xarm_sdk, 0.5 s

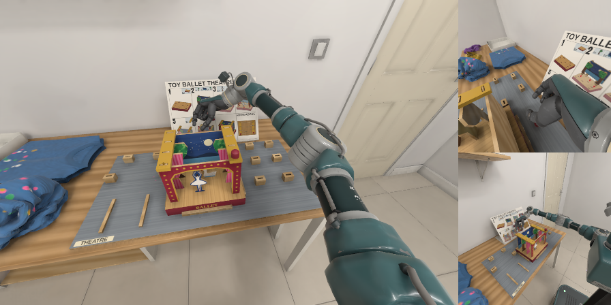R 699 -78 173, -33 58 -75, 85 52 3, 16, tips 15 25 124, 15 69 125, 6 43 75, -10 40 66, -21 39 59. Base. Head -17 40. Camera 136 -28 499, 73 -22 -64, -29 -96 0
arm.set_servo_cartesian([699.3, -78.2, 173.4, 177.8, -41.7, 123.0])
arm.set_gripper_position(141)
arm.move_thumb(14.6, 25.2, 123.6)
arm.move_index(15.1, 69.0, 124.9)
arm.move_middle(6.2, 43.3, 74.5)
arm.move_ring(-9.9, 40.1, 66.0)
arm.move_little(-21.4, 39.4, 59.3)
base.move(0.0, 0.0, 0.0)
head.move(-16.9, 39.6)

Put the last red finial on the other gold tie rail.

arm.set_servo_cartesian([701.9, -77.4, 71.4, 177.6, -41.7, 122.7])
arm.set_gripper_position(166)
arm.move_thumb(14.4, 23.0, 123.9)
arm.move_index(14.6, 70.7, 125.1)
arm.move_middle(6.1, 43.3, 74.9)
arm.move_ring(-9.9, 40.1, 66.4)
arm.move_little(-21.2, 39.5, 59.5)
base.move(0.0, -0.2, 0.0)
head.move(-16.9, 39.7)
